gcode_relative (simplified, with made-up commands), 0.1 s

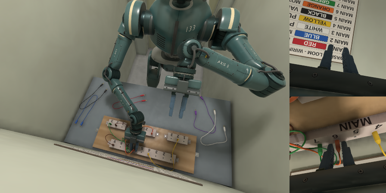R 631 -113 58, 67 0 -75, 0 100 1, 19. L 511 58 450, 82 0 -57, 0 100 1, 22. Base. Camera 676 18 906, -41 -16 -90, -24 97 -6

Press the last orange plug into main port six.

T1 G91 G1 X0.0 Y0.0 Z0.0 A0.0 B0.0 C0.0 S21.9
